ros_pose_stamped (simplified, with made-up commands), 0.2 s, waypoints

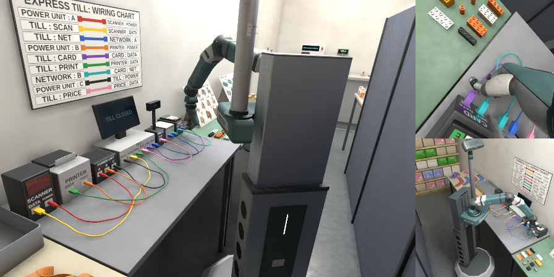R 632 265 849, 36 48 -80, -48 -64 -60, 0, tips 54 53 113, 21 45 119, 6 37 71. Base. Camera -804 410 1343, 92 -18 -36, -17 -98 5
pose: {position: {x: 0.6315, y: 0.2651, z: 0.8491}, orientation: {x: -0.899, y: 0.301, z: -0.102, w: 0.301}}
gripper: {position: 0.0000}
thumb: {thumb_x: 0.0538, thumb_y: 0.0529, thumb_z: 0.1132}
index: {index_x: 0.0207, index_y: 0.0449, index_z: 0.1194}
middle: {middle_x: 0.0061, middle_y: 0.0367, middle_z: 0.0705}
base: {forward: 0.0000, left: 0.0000, turn_left: 0.000}

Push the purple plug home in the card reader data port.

pose: {position: {x: 0.6329, y: 0.2668, z: 0.8407}, orientation: {x: -0.899, y: 0.301, z: -0.102, w: 0.302}}
thumb: {thumb_x: 0.0534, thumb_y: 0.0528, thumb_z: 0.1132}
index: {index_x: 0.0207, index_y: 0.0448, index_z: 0.1194}
middle: {middle_x: 0.0060, middle_y: 0.0367, middle_z: 0.0706}
base: {forward: 0.0001, left: 0.0000, turn_left: 0.000}
